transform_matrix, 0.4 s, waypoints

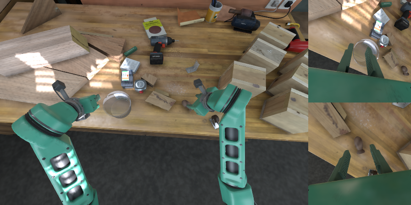R 436 -240 110, 39 5 -92, 55 -81 19, 55. L 509 193 187, 62 -9 -78, 0 -99 12, 34. Base. Head -12 68. Camera 256 -12 647, 37 -8 -93, -20 -98 0
right matrix: 0.737 0.549 0.394 0.436 0.580 -0.813 0.047 -0.240 0.346 0.194 -0.918 0.110; gripper: 0.055
left matrix: 0.788 -0.003 0.616 0.509 0.070 -0.993 -0.094 0.193 0.612 0.117 -0.782 0.187; gripper: 0.034
base: 0.000 0.000 0.000
head: -0.204 1.187

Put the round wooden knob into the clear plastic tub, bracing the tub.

right matrix: 0.737 0.549 0.394 0.438 0.580 -0.813 0.047 -0.240 0.346 0.194 -0.918 0.062
left matrix: 0.788 -0.003 0.615 0.510 0.070 -0.993 -0.095 0.192 0.611 0.118 -0.782 0.137
head: -0.202 1.187
